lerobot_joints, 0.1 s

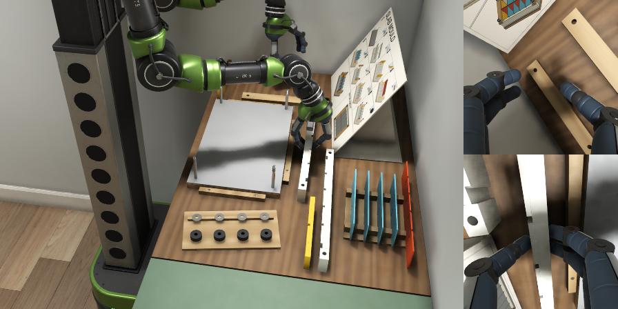R joints -21 2 85 -16 -53 -152, 502 -81 899, -7 1 -100, -100 2 7, 17, tips 0 -18 145, 12 16 146, -12 16 146. L joints 11 -14 114 21 -106 33, 423 254 983, 46 11 -88, -61 -68 -40, 48, tips 0 33 145, 12 -32 147, -12 -32 147. Torso joints 816. Base. Camera 496 -1257 1833, -14 75 -64, 98 17 0
{"right_j1.pos": -21.0, "right_j2.pos": 2.0, "right_j3.pos": 84.6, "right_j4.pos": -16.0, "right_j5.pos": -53.4, "right_j6.pos": -151.9, "right_grip.pos": 13, "right_thumb_x.pos": 0.0, "right_thumb_y.pos": -18.0, "right_thumb_z.pos": 145.1, "right_index_x.pos": 11.5, "right_index_y.pos": 15.9, "right_index_z.pos": 146.4, "right_middle_x.pos": -11.5, "right_middle_y.pos": 15.9, "right_middle_z.pos": 146.5, "left_j1.pos": 11.3, "left_j2.pos": -14.3, "left_j3.pos": 114.5, "left_j4.pos": 20.6, "left_j5.pos": -105.9, "left_j6.pos": 32.8, "left_grip.pos": 38, "left_thumb_x.pos": 0.0, "left_thumb_y.pos": 33.1, "left_thumb_z.pos": 145.1, "left_index_x.pos": 11.5, "left_index_y.pos": -32.0, "left_index_z.pos": 146.5, "left_middle_x.pos": -11.5, "left_middle_y.pos": -32.0, "left_middle_z.pos": 146.5, "t1.pos": 815.8, "forward.pos": 0.0, "left.pos": 0.0, "turn_left.pos": 0.0}

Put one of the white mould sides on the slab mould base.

{"right_j1.pos": -21.1, "right_j2.pos": 1.6, "right_j3.pos": 87.8, "right_j4.pos": -15.5, "right_j5.pos": -56.1, "right_j6.pos": -152.8, "right_grip.pos": 0, "right_thumb_x.pos": 0.0, "right_thumb_y.pos": 5.5, "right_thumb_z.pos": 133.1, "right_index_x.pos": 11.5, "right_index_y.pos": -4.7, "right_index_z.pos": 137.5, "right_middle_x.pos": -11.5, "right_middle_y.pos": -4.6, "right_middle_z.pos": 137.5, "left_j1.pos": 11.4, "left_j2.pos": -14.3, "left_j3.pos": 114.6, "left_j4.pos": 20.6, "left_j5.pos": -105.8, "left_j6.pos": 32.7, "left_grip.pos": 38, "left_thumb_x.pos": 0.0, "left_thumb_y.pos": 33.4, "left_thumb_z.pos": 145.1, "left_index_x.pos": 11.5, "left_index_y.pos": -32.3, "left_index_z.pos": 146.6, "left_middle_x.pos": -11.5, "left_middle_y.pos": -32.3, "left_middle_z.pos": 146.6, "t1.pos": 815.9, "forward.pos": 0.0, "left.pos": 0.0, "turn_left.pos": 0.0}
